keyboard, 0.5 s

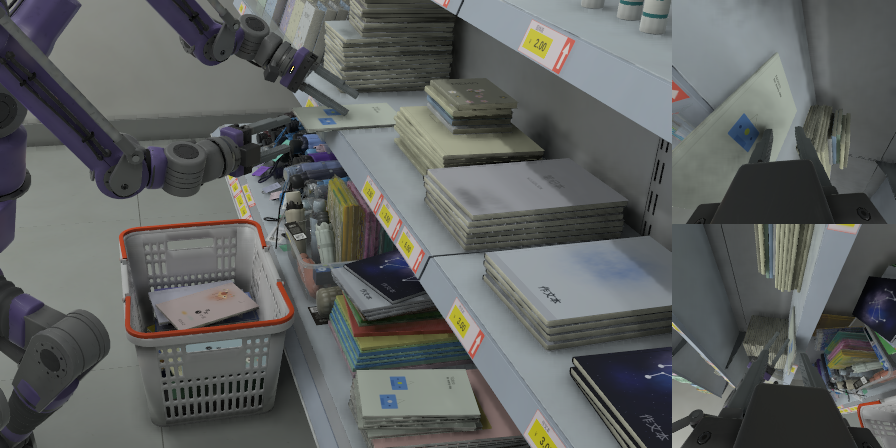R -78 534 1477, 64 1 77, 0 100 -1, 44. L 41 532 1678, 85 47 -21, 46 -88 -11, 32. Camera 1040, 1 43 90, 100 -3 0

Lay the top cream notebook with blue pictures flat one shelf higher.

L> d24 f8 w9
